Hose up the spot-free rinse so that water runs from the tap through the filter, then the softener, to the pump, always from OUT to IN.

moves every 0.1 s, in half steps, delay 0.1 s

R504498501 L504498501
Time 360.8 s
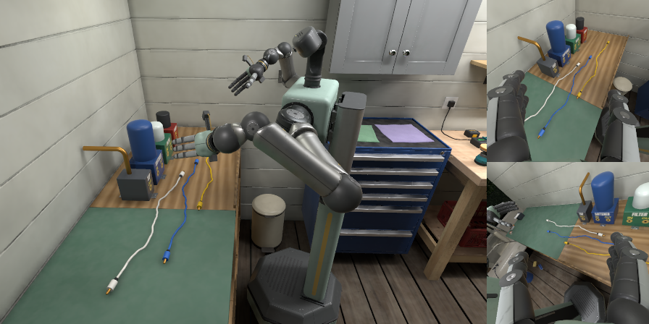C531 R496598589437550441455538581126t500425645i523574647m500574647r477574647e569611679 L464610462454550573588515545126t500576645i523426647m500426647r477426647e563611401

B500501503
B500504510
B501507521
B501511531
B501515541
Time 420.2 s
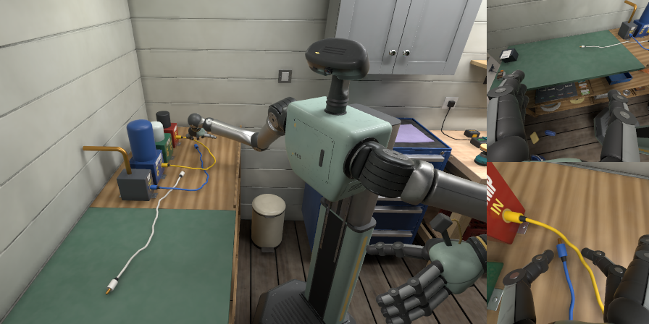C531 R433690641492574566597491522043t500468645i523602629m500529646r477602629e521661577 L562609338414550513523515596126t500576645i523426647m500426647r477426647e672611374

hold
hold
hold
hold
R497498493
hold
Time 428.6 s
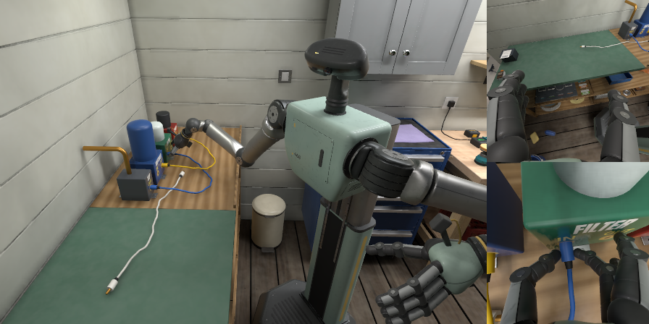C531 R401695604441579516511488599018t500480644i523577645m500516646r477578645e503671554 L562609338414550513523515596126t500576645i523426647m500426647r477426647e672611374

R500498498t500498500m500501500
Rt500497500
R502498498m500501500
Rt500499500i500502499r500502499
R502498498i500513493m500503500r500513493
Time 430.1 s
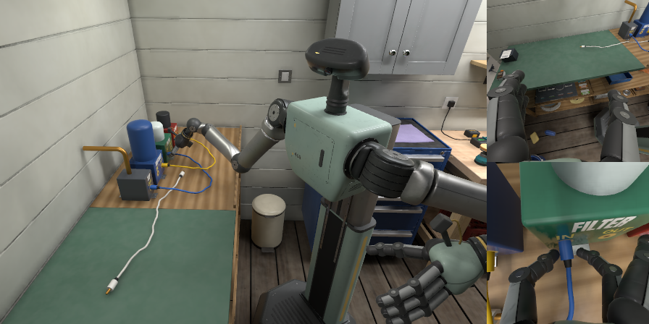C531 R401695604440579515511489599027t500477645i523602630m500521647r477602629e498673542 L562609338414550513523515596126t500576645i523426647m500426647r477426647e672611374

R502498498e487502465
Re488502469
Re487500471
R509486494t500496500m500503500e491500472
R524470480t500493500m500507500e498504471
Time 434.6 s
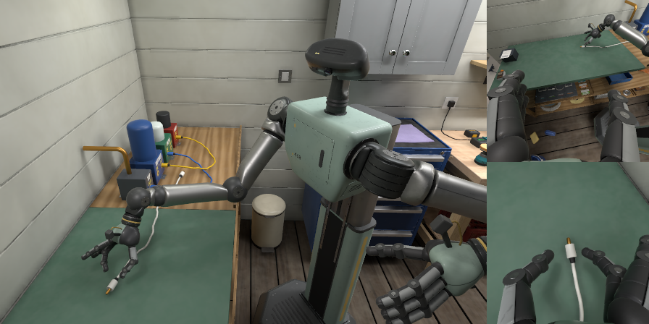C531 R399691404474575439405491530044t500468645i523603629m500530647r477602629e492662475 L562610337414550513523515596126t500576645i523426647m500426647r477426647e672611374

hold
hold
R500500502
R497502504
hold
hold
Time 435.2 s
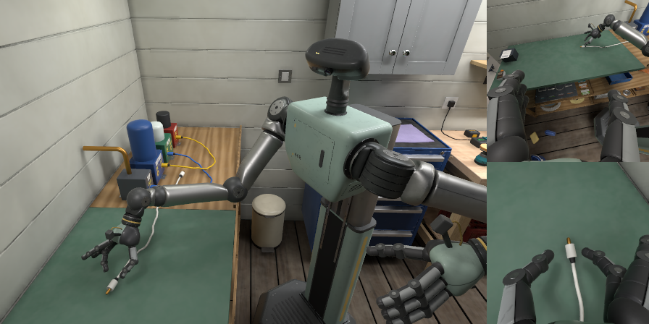C531 R399692405474575439405491530044t500468645i523603629m500530647r477602629e492662475 L562610337414550513523514596126t500576645i523426647m500426647r477426647e672611374

hold
R492520500500498500500m500499500
R482542498500496500500t500507499i500498502m500489498r500498501
R484548499t500502500i500500501m500498500r500501500
R492546500500498502500t500504500m500496500
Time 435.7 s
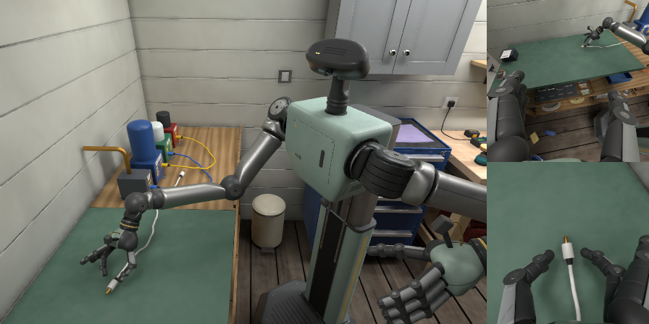C531 R396698404475575438405491529037t500471645i523602629m500525646r477601630e490661477 L562610337414550513523514596126t500576645i523426647m500426647r477426647e672611374

R498536502t500504500m500498500
R502524502t500505500m500497500
R502510500t500507498m500489497r500498502
Rt500516495i500498502m500476491r500494505
Rt500524491i500494505m500466483r500494505
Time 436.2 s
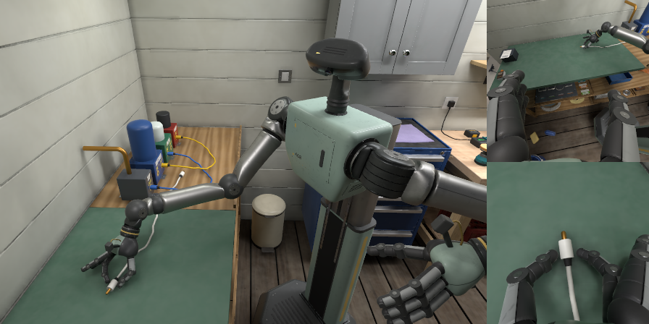C531 R396704404475574438404491528029t500475644i523601630m500521646r477603629e488661479 L562610337414550513523515596126t500576645i523426647m500426647r477426647e672611374

Rt500518493i500492506m500477489r500494505
Rt500528487i500493506m500465479r500494505
Rt500531483i500494505m500460472r500494505
Rt500532483i500493504m500459472r500493505
Rt500532483i500495503r500493504
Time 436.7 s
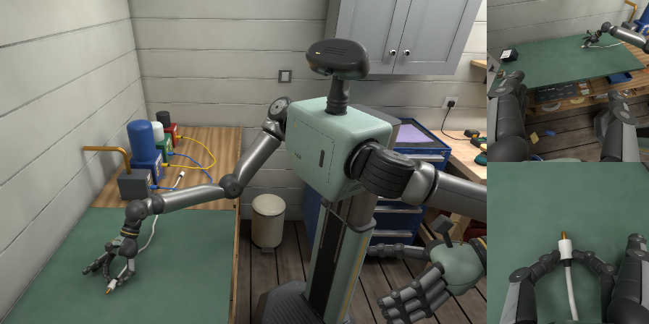C531 R395704404475574438404491528014t500481643i523593637m500513643r477593637e488661479 L562610337414550513523515596126t500576645i523426647m500426647r477426647e672611374

Ri500498501r500495504
Rm500459471r500494504
R501500504500502500500r500494504
R506480511502506500500r500497501
R512456521504510501500
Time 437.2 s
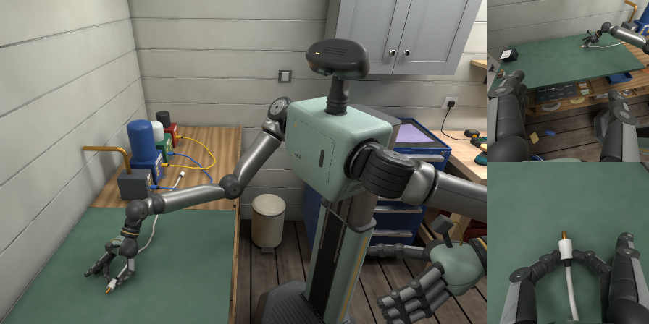C531 R395704405474574438405491529014t500481643i523584643m500513643r477584643e489662479 L562610337414550513523514596126t500576645i523426647m500426647r477426647e672611374

R524444545506516503500t500527487i500503498m500464478r500499500
R537450572507524505500t500521491i500501499m500470484r500494503
R544458588507526505500t500515494m500478490r500493503
R543464592507526505500t500519492i500503498m500474487
R541468594507526505500t500522490i500506496m500469483
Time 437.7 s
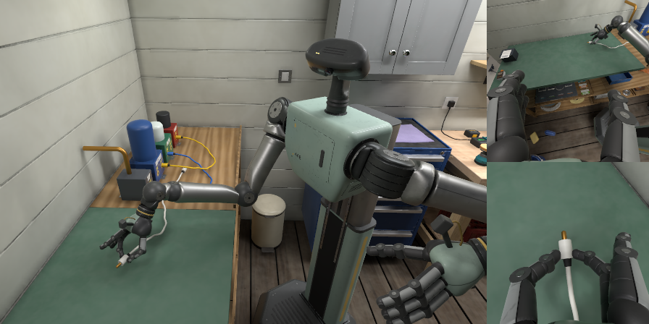C531 R403691422460576449413485546015t500481643i523581645m500513644r477578645e502672481 L562610337414550513523514596126t500576645i523426647m500426647r477426647e672611374

R539472593507526504500t500526488m500465479
R536478597507526504500t500529485m500461474
R530484598507526505500t500532482i500506496m500458470r500501500
R523492602509526506500
R518496603509526504500t500531483
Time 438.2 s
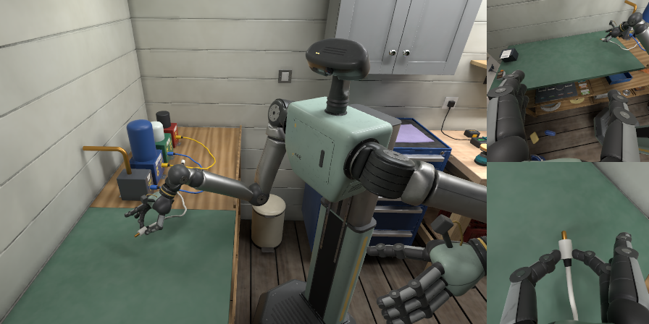C531 R412685449445576466428477565014t500481643i523583644m500513644r477577645e515683495 L562610337414550513523514596126t500576645i523426647m500426647r477426647e672611374

R516500603507526504500
R517500601507526505500t500528486m500462475r500499500
R517498601507526505500t500531482m500458470
R515498601507526505500
R515500601507526504500r500501500e511490598
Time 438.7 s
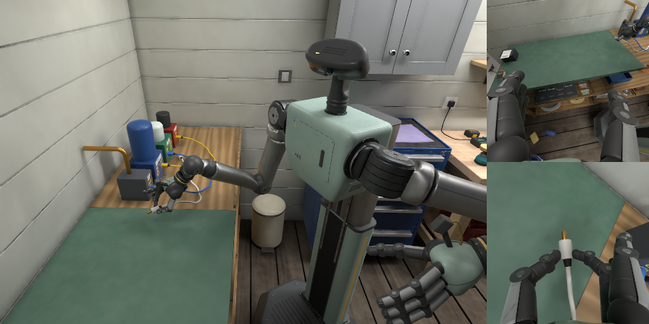C531 R416685478436575486447469579014t500481643i523583644m500513644r477577646e521687520 L562610337414550513523515596126t500576645i523426647m500426647r477426647e672611374

R516500603509528504500t500531483e511484598
R515498601507526505500e512478596
R514498603507526505500e515470599
R513502600507526504500e514464594
R508506604509526504500e510456594
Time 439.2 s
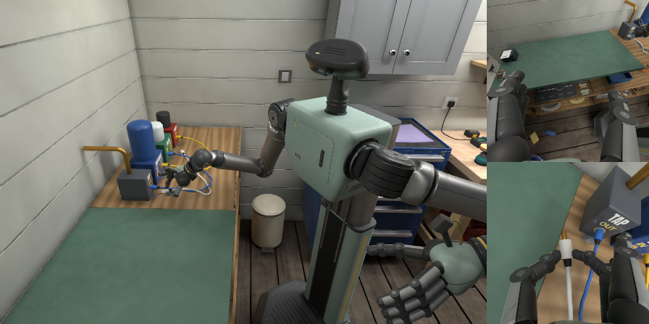C531 R420685506431572509470461587014t500481643i523583644m500513644r477578645e525682547 L562609337414550513523515596126t500576645i523426647m500426647r477426647e672611374

R500510602509526506500
R493516598507526505500
R489520600507526504500
R487520599507524504500
R483522597507524505500
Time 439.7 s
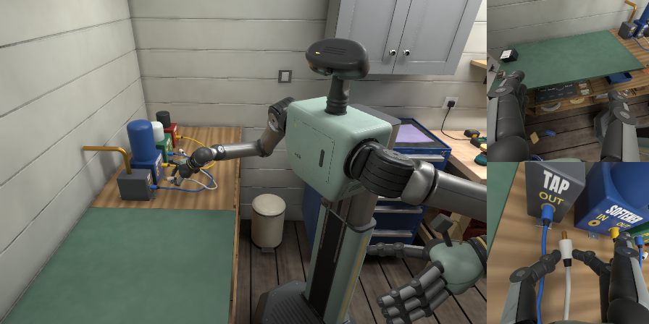C531 R419690535433568531494454589014t500481643i523583644m500513644r477578645e526667571 L562609338414550513523515596126t500576645i523426647m500426647r477426647e672611374

R479524588507524505500
R474524562506520503500
R471522533504512503500
R482512511
R494502501502502500500t500527487i500505497m500463477r500499500
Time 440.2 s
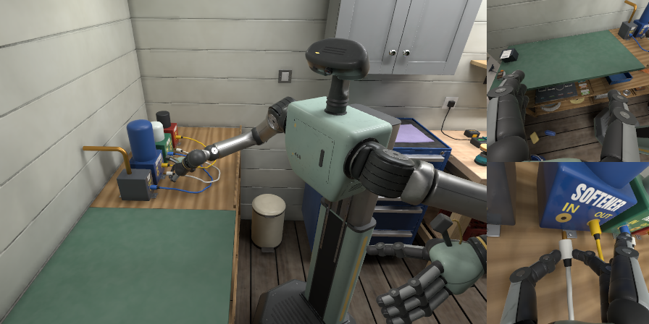C531 R412696553437564545511450586014t500481643i523583644m500513644r477578645e520655582 L562609338414550513523515596126t500576645i523426647m500426647r477426647e672611374

Rt500521491m500470484
Rt500515494i500503498m500478490r500498501
Rt500513495i500503498m500481492
hold
R501498496t500514495i500504497r500500499
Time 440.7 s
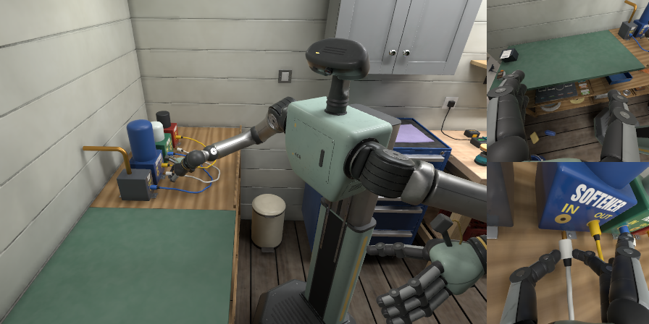C531 R412696553438563546511450586015t500481644i523584643m500514644r477576646e519655582 L562609338414550513523515596126t500576645i523426647m500426647r477426647e672611374

hold
R501498496
hold
hold
hold
R489498502500498498500
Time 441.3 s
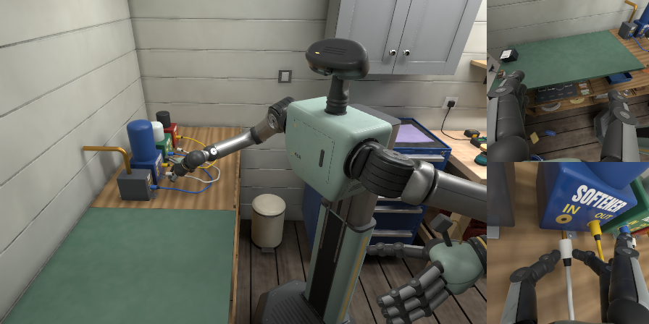C531 R412696553438563546511450586015t500480644i523583644m500513644r477576645e518655582 L562609338414550513523515596126t500576645i523426647m500426647r477426647e672611374

R480496506500496498500
R478496506498496498500
R479498502
R482498500
R482498498
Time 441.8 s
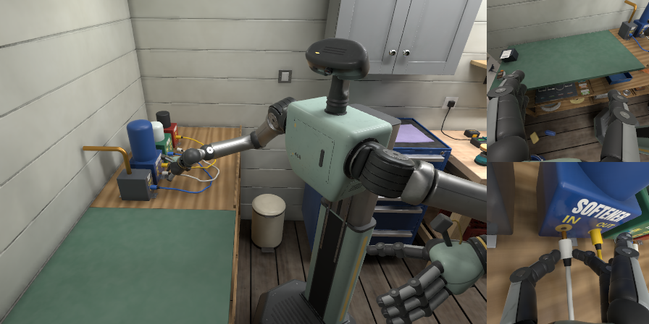C531 R407696554438565544508450586015t500480644i523583644m500513644r477576645e519659578 L562609338414550513523515596126t500576645i523426647m500426647r477426647e672611374

R480500500
R478498500
R476498499t500516494m500478490r500501500
R473498501t500520492m500473486
R471498500t500523489m500469482r500501500
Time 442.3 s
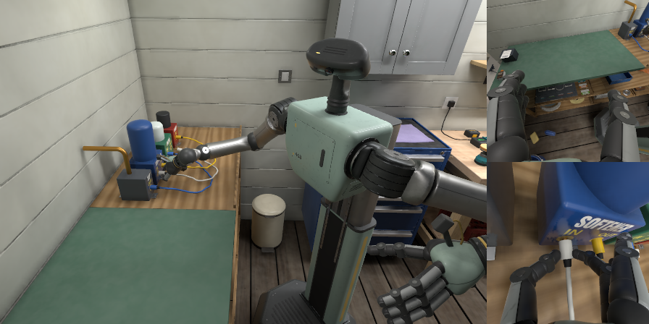C531 R402696554438565544508450586015t500481644i523583644m500513644r477577645e515661575 L562609338414550513523515596126t500576645i523426647m500426647r477426647e672611374

R467498502t500526487m500465478
R471500502t500529485m500461474
Rt500531483m500458470
hold
hold
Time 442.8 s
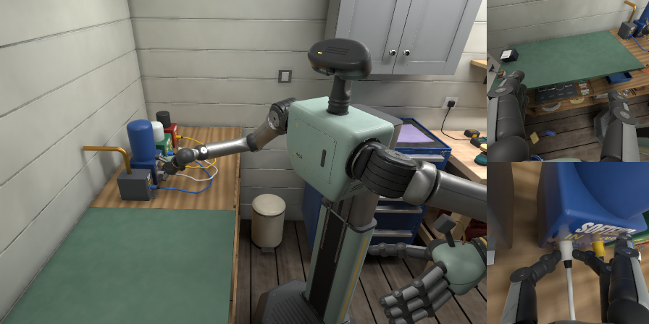C531 R401696554438565544508450586014t500482643i523583644m500513644r477578645e513661573 L563609337414550513523515596126t500576645i523426647m500426647r477426647e672611374

R490498500500500502500t500525488i500505497m500464478
R500500500t500510496i500502499m500484494
R500500500500500500500t500499500i500500501m500499500
Ri500499501m500499500
Rt500499500m500500499
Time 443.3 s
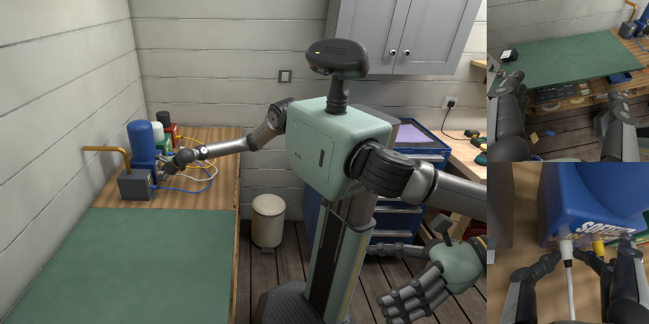C531 R401696554438565544508450586017t500481643i523583643m500515644r477578645e514661574 L562609338414550513523515596126t500576645i523426647m500426647r477426647e672611374

Rm500499500
Rt500499500i500503498m500501500r500505498
hold
Rr500504498
Ri500502499
